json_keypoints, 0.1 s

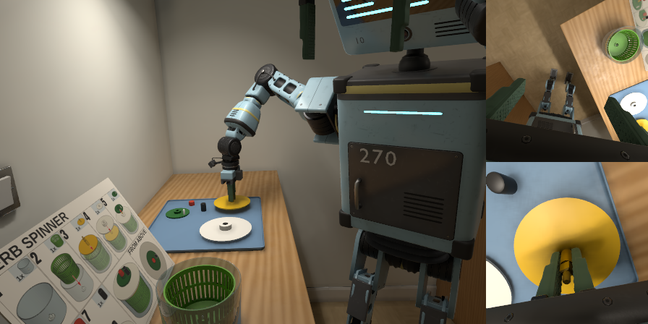R 81 -605 45, 1 -1 -100, -89 -45 0, 15. L 486 30 530, 1 0 -100, 0 -100 0, 110. Base. Camera 915 214 493, -72 -65 -25, -66 75 -5
{"right": {"points": [79.8, -603.8, 164.6, 96.1, -597.3, 44.6, 65.1, -612.8, 44.6]}, "left": {"points": [484.9, 29.7, 649.9, 485.9, -35.2, 529.8, 485.8, 94.8, 529.9]}, "base": [0.0, 0.0, 0.000]}

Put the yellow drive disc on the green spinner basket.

{"right": {"points": [80.1, -603.1, 194.6, 89.7, -599.6, 74.6, 71.8, -608.6, 74.6]}, "left": {"points": [484.5, 30.3, 650.2, 485.6, -34.7, 530.2, 485.5, 95.3, 530.2]}, "base": [0.0, 0.3, 0.000]}
